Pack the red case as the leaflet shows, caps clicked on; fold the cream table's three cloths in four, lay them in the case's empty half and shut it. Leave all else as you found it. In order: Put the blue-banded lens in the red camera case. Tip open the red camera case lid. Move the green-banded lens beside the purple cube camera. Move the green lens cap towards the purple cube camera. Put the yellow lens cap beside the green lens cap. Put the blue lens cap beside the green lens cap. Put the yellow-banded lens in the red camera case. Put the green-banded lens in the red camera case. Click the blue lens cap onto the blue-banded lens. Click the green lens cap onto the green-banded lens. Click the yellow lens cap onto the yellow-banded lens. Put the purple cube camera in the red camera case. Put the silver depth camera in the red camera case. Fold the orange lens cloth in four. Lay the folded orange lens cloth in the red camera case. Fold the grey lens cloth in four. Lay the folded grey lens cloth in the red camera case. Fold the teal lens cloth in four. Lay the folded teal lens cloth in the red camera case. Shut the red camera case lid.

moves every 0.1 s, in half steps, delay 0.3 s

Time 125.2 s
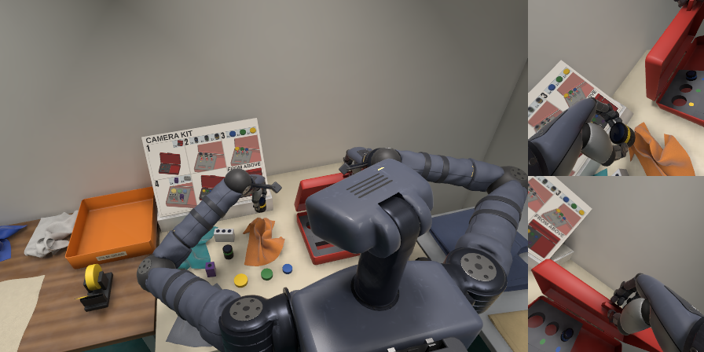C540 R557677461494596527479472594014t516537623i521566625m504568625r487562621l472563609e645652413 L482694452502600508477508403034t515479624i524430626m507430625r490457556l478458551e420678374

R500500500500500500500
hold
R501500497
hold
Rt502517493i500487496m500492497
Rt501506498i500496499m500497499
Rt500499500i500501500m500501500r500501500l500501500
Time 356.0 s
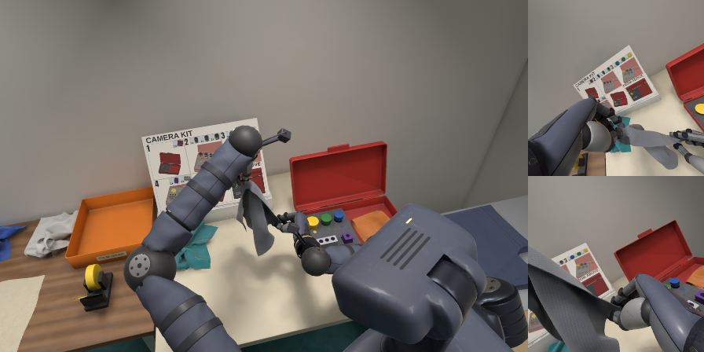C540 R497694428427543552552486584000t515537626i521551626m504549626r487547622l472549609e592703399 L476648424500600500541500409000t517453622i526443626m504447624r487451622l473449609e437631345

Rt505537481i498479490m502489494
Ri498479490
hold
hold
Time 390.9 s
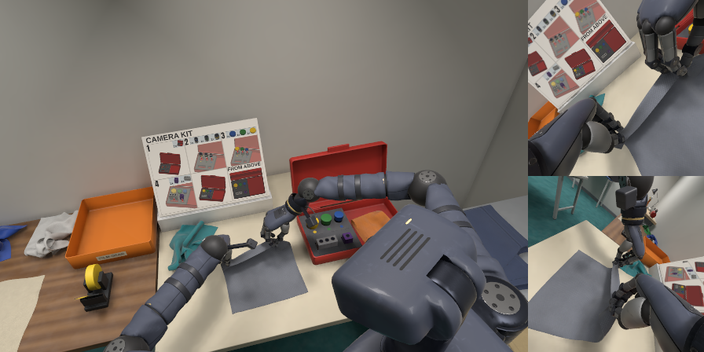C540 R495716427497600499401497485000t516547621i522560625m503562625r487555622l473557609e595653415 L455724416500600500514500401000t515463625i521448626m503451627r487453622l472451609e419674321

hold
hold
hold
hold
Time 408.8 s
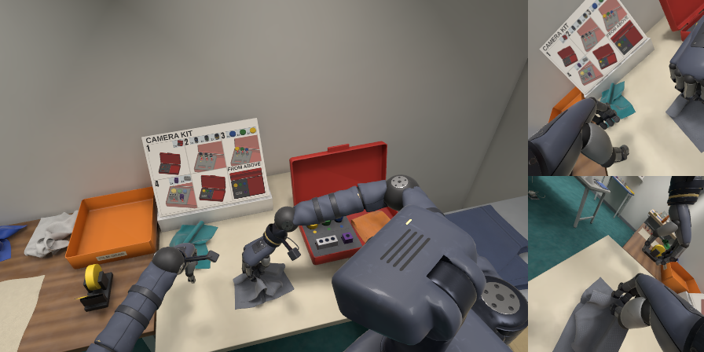C540 R480725402499600499405499468000t517549620i524559625m504554623r487552622l472554609e578654413 L433709397501600502513502401044t515483624i521424625m504424625r487423622l472422609e410664295

R500452504500502500500 L502480495506486477500t500495500i500502500m500501500
R500452504500502500500e504468498 L502480495506486477500t500499500i500499500m500500501r500501500
R503450505500504500500 L500480496506486477500t500495499i500502500m500501500
R503452505 L502480495507488476500t500501500i500501500m500501500
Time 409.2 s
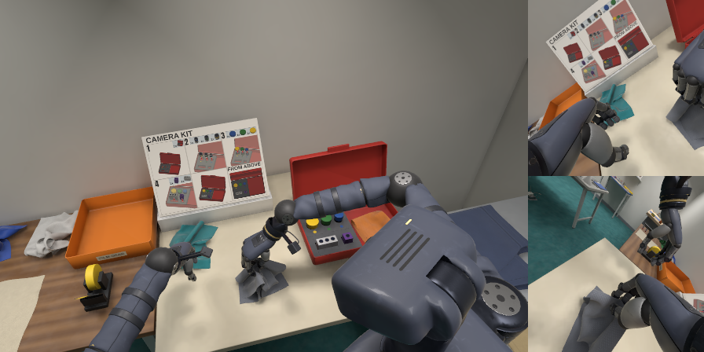C540 R480716403499600499405499470000t517549620i524559625m504554623r487552622l472554609e580650413 L434705396514599506521503402043t515482624i521424625m504424625r487424622l472422609e410664292

R501452506502502499500 L502480495507488476500i500501500
R501450506501502497500 L503482496505486475500m500501500
R501450506499504498500 L503482496505486475500
R501452506 L504482495507486476500
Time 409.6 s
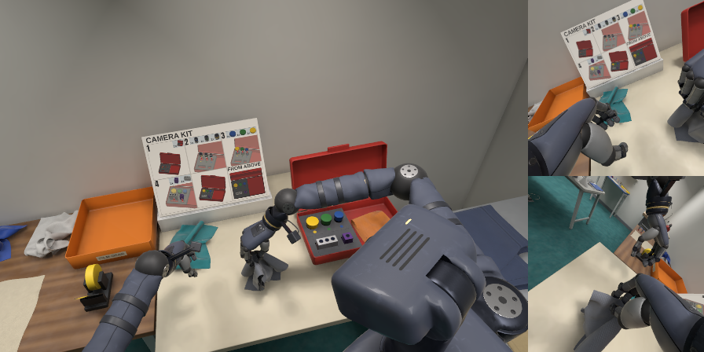C540 R480706404499600499404499472000t517549620i524559625m504554623r487552622l472554609e581643413 L434701395531594513531503405039t515479624i521426625m504425625r487425622l472423609e409663287

R503452505500502500500e504472495 L511482494510488476500
R504452507502502499500e506470494 L513484495511490478500
R506452508502504499500e506472494 L516484496513490477500
R506452511500506500500e509476495 L517486498513488477500
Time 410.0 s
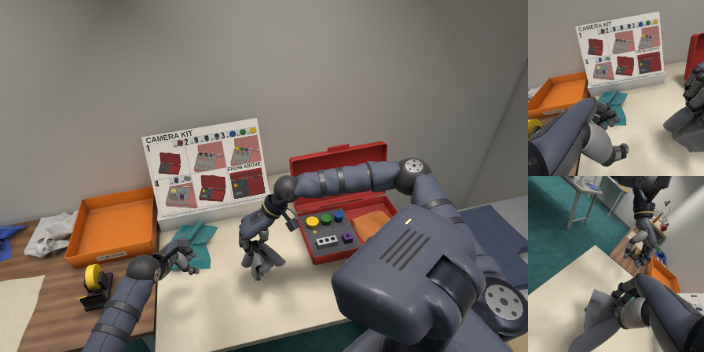C540 R480695405500600499404499474000t517549620i524559625m504554623r487552622l472554609e582638412 L436697395546586521541500409040t515480624i521426625m504425625r487425622l472423609e410663282

R507454512500506500500e511476494 L517486498513488477500
R508454514500508500500 L519484497514490479500
R509454513500510500500 L519486497514490479500
R510454515500510500500 L519486497515490476500
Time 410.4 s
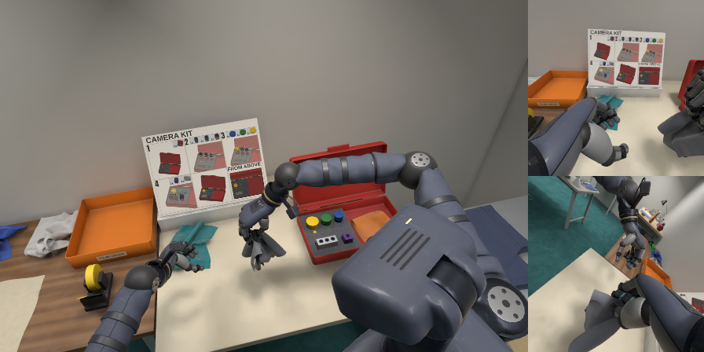C540 R482685407500600500403500477000t517549620i524559625m504554623r487552622l472554609e584632411 L440693395557575533549501413040t515480624i521426625m504426625r487425622l472423609e410663277

R511454517500510500500 L519486497515488476500
R511454517500510500500 L517486498513488477500
R511456517500510500500e509474491 L515490499509492484500
R511456517500510500500e509474491 L511494499506496490500
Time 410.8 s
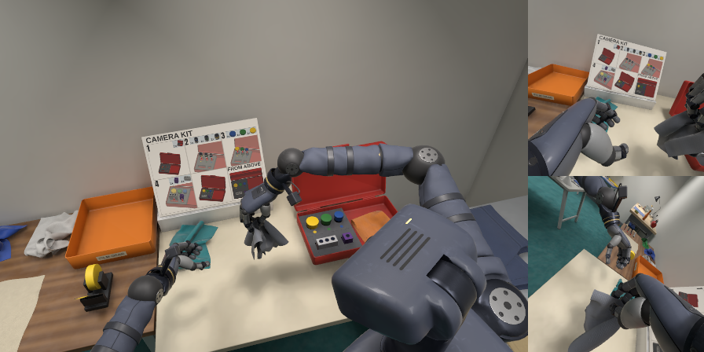C540 R484675411500600500401500484000t517549620i524559625m504554623r487552622l472554609e586628410 L444689395566561545556501417040t515480624i521426625m504426625r487425622l472423609e411662273

R511456517500510500500e507476492 L506496499503498494500
R510456515500510500500
R509466513 L500500500
R505478509500504500500
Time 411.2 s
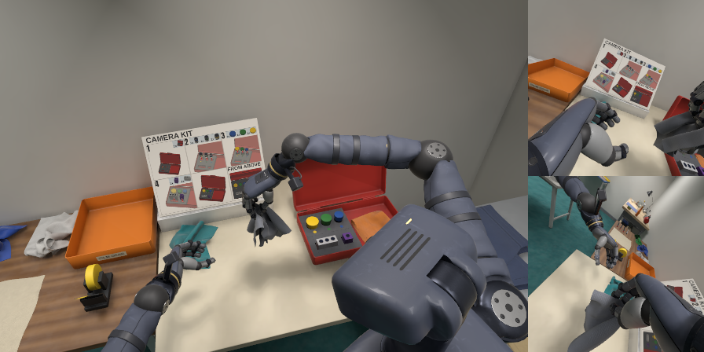C540 R486667414500600500400500490000t517549620i524559625m504554623r487552622l472554609e588624408 L447687395569551552560500420040t515480624i521426625m504426625r487425622l472423609e411663272

R502490504
hold
hold
hold
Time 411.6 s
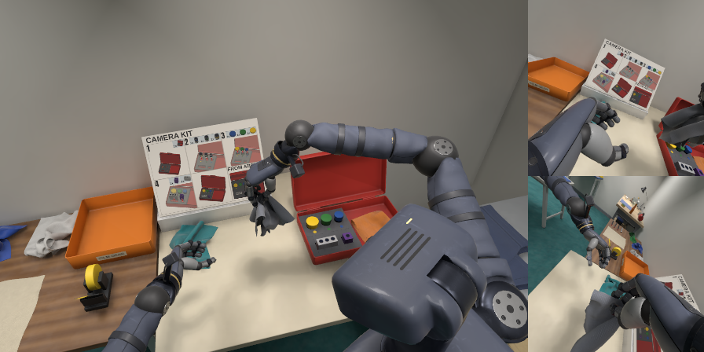C540 R487659417500600500400500496000t517549620i524559625m504554623r487552622l472554609e589621407 L447687395569550552560500420040t515480624i521426625m504426625r487425622l472423609e411662271

hold
hold
hold
hold
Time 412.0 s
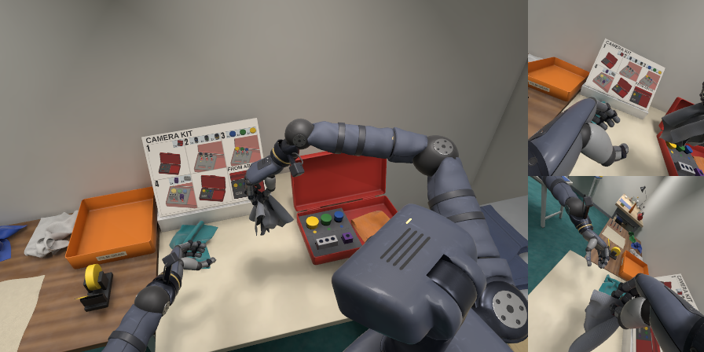C540 R487659416500600500400500496000t517549620i524559625m504554623r487552622l472554609e589621407 L447687395569550552560500420040t515480624i521426625m504426625r487425622l472423609e411662271

hold
hold
hold
hold
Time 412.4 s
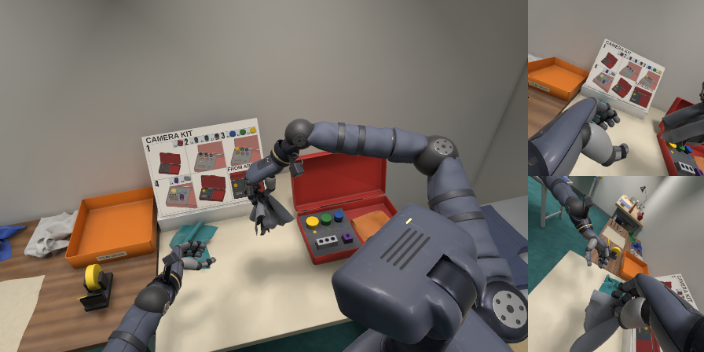C540 R487659416500600500400500496000t517549620i524559625m504554623r487552622l472554609e589621407 L447687395569550552560500420040t515480624i521426625m504426625r487425622l472423609e411662271

hold
hold
hold
hold
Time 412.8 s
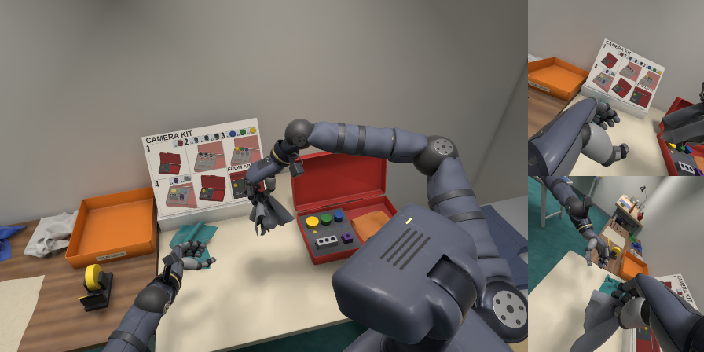C540 R487659416500600500400500496000t517549620i524559625m504554623r487552622l472554609e589621407 L447687395569550552560500420040t515480624i521426625m504426625r487425622l472423609e411662271

hold
L512500501500494500500t500499500r500501500l500501500
L523498501500488500500t500499500r500502500l500502500
L534496500502482499500t500494499i500502500m500502500
L541494501504478498500t500498500i500503500m500503500r500503500l500503500
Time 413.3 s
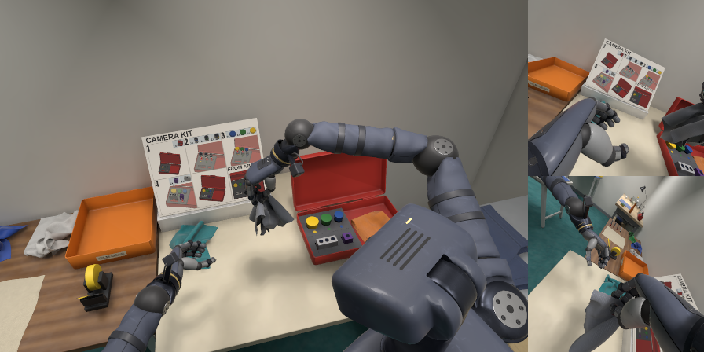C540 R487659416500600500400500496000t517549620i524559625m504554623r487552622l472554609e589621407 L447687395569550552560500420040t515480624i521426625m504426625r487425622l472423609e411662271

L544492501504476498500t500494499m500502499r500502500e498518526
L542492502503474496500t501487497i500507499m500504499r500502500l500503500
L543492504503474496500t500498500i500501500m500501500
L543494504504476498500t501493499i500505499m500503500r500502500l501502500
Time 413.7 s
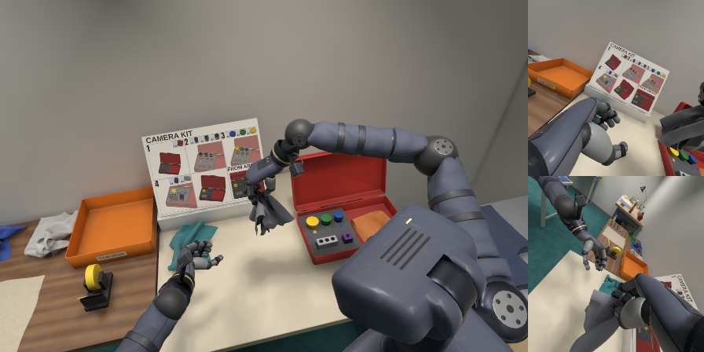C540 R487659416500600500400500496000t517549620i524559625m504554623r487552622l472554609e589621407 L453686395562549561570500428034t515477624i521427625m504427625r487427622l472425609e411665273

L545494503504476498500t500504501i500499500m500499500
L545494503504476498500t500495499i500504499m500502499r500502500l500502500
L543494504504478498500t499503501i500498501m500500501
L542496507504478498500t500496499i500502500m500502500r500502500l500502500
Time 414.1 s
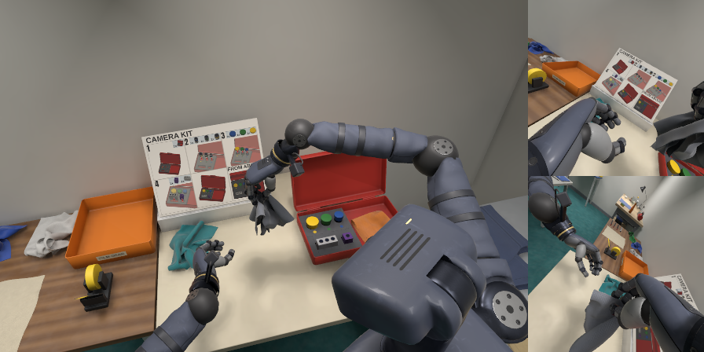C540 R487659416500600500400500496000t517549620i524559625m504554623r487552622l472554609e589621407 L463684396549546574583501445023t516469623i521432624m504430625r487430622l472428609e411674286

L541500510502480499500t500503501i500498501m500499501
L542502511502482499500t500495499i500503499m500502499r500502500
L543500513504482498500t500505501i500501500m500502500l500501500e540532587
L540500515504482498500t500498500i500502500m500502500
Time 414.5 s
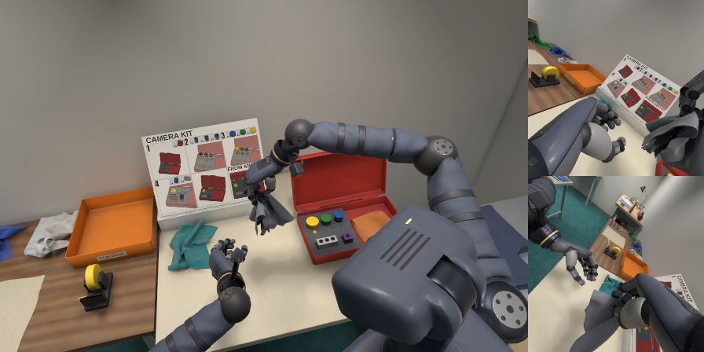C540 R487659416500600500400500496000t517549620i524559625m504554623r487552622l472554609e589621407 L470683397538543582591500458023t515469623i521432625m504431625r487431622l472430609e414682299

L525500525502488499500t500505502i500500501m500501501
L510502536500494500500t500496500m500501500
L498500539t500504500
L493500538t500503500
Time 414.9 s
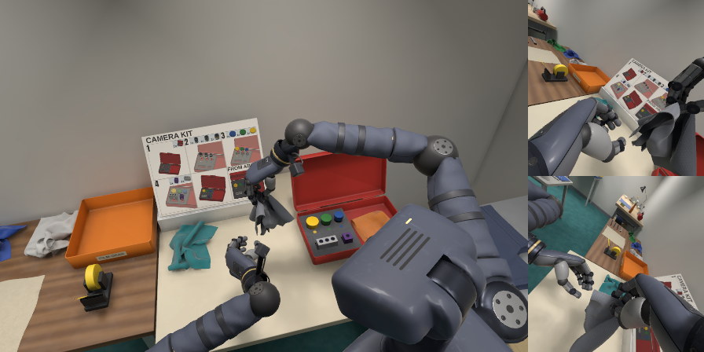C540 R487659416500600500400500496000t517549620i524559625m504554623r487552622l472554609e589621407 L480683401526541587596500471021t515469623i521434625m504433625r487433622l472431609e424690320

L493500529
L496500518e498492505
hold
L499498503
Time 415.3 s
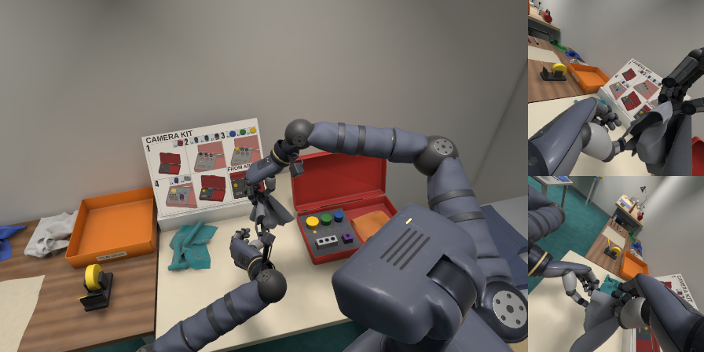C540 R487659416500600500400500496000t517549620i524559625m504554623r487552622l472554609e589621407 L479683408525541588596500473023t515471624i521434625m504434625r487433622l472431609e426690323

R500498500
hold
hold
hold
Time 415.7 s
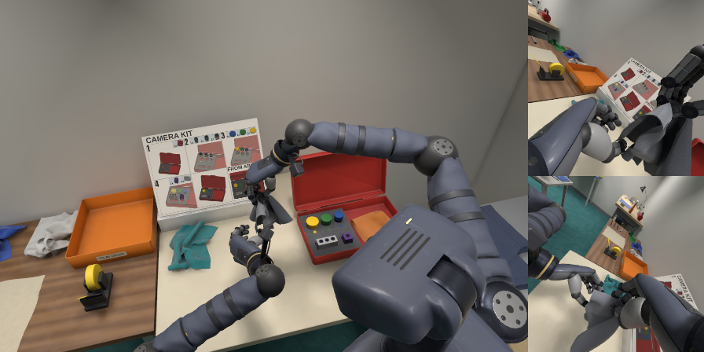C540 R487659416500600500400500496000t517549620i524559625m504554623r487552622l472554609e589621407 L479683411525541588596500473024t515473624i521434625m504434625r487433622l472431609e426689324

hold
hold
hold
hold
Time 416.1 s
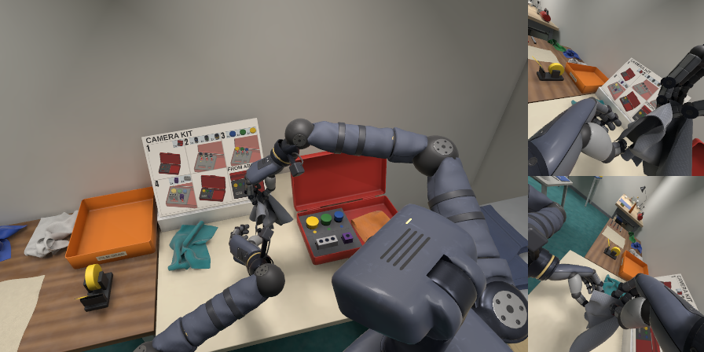C540 R487659417500600500400500496000t517549620i524559625m504554623r487552622l472554609e589621407 L479683411525541588596500473024t515473624i521434625m504434625r487433622l472431609e426689324

hold
hold
hold
hold
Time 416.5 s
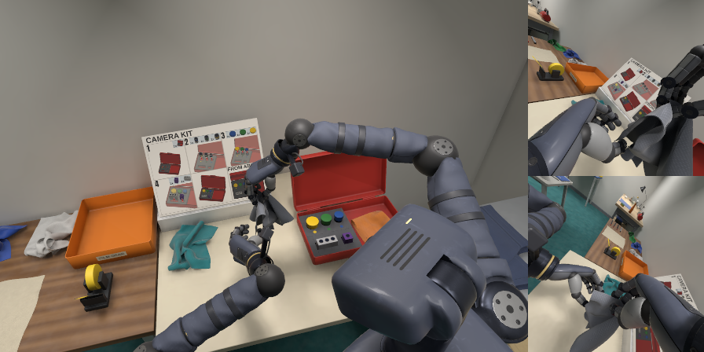C540 R487659417500600500400500496000t517549620i524559625m504554623r487552622l472554609e589621407 L479683411525541588596500473024t515473624i521434625m504434625r487433622l472431609e426689324

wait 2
Lt500496500i500505500m500504500r500505500l500505500
hold
Lt500496500i500505500m500504500r500505500l500505500
Lt500496500i500505500m500504500r500505500l500505500
Lt500496500i500505500m500504500r500505500l500505500
